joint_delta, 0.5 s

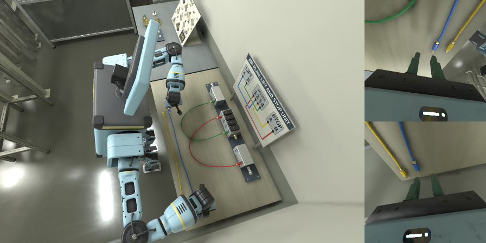R joints 91 95 -77 114 -111 88 -72, 355 -588 80, 1 -35 -94, 100 4 -1, 28. L joints 116 19 -100 125 -87 98 21, 316 98 79, -1 32 -95, -100 -8 -1, 28. Torso joints 440. Base. Camera 247 -503 1084, 10 42 -90, 98 -21 1

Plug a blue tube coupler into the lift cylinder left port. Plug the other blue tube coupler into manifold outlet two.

R497525415524461420521500 L463477444529436467523500 T499 B500500500
